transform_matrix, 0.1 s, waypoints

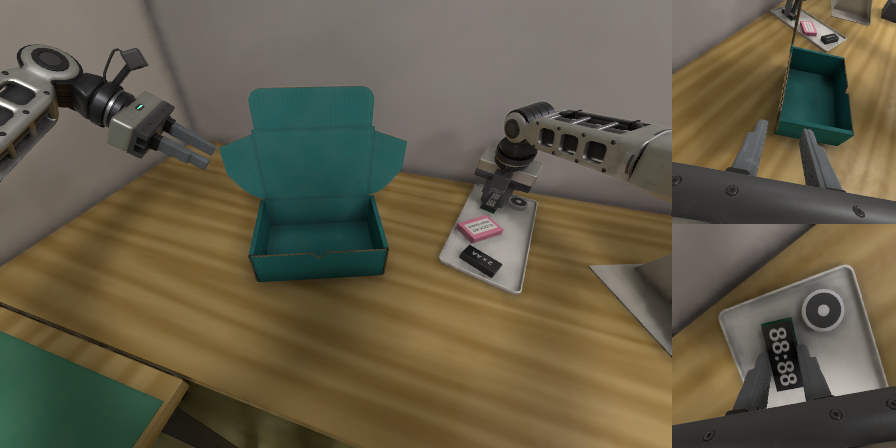R 612 -420 845, 18 -18 -97, -70 -72 0, 29. L 572 198 1007, 3 -79 -62, -100 0 -4, 36. Base. Head -4 43. Camera 123 -6 1242, 73 -5 -68, -7 -100 0
right matrix: 0.692 -0.698 0.183 0.612 -0.674 -0.716 -0.181 -0.420 0.258 0.002 -0.966 0.845; gripper: 0.029
left matrix: -0.028 -0.999 0.026 0.572 -0.618 -0.003 -0.787 0.198 0.786 -0.038 -0.617 1.007; gripper: 0.036
base: 0.000 0.000 0.000
head: -0.068 0.749

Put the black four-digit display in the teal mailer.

right matrix: 0.783 -0.586 0.210 0.586 -0.566 -0.810 -0.152 -0.373 0.259 0.001 -0.966 0.906; gripper: 0.026
left matrix: -0.029 -0.999 0.030 0.572 -0.613 -0.006 -0.790 0.198 0.789 -0.041 -0.613 1.006
head: -0.073 0.749
